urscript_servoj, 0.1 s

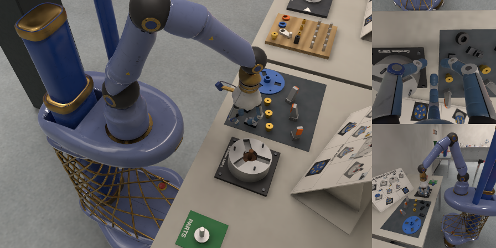R joints 9 18 38 119 -15 47 -22, 407 156 934, 0 1 -100, 49 87 0, 31, tips 0 -24 146, 20 12 147, -21 12 146. Torso joints 509. Base. Camera 550 -569 1817, -27 56 -78, 91 42 -2
servoj([0.1606, 0.3210, 0.6656, 2.0823, -0.2644, 0.8181, -0.3920])
rq_move(199)
set_thumb([0.000, -0.024, 0.146])
set_index([0.020, 0.012, 0.147])
set_middle([-0.021, 0.012, 0.146])
set_torso([0.509])
set_base([0.000, 0.000, 0.0000])

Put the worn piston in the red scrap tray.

servoj([0.2694, 0.3131, 0.6436, 2.0282, -0.2468, 0.8740, -0.5481])
set_index([0.020, 0.011, 0.147])
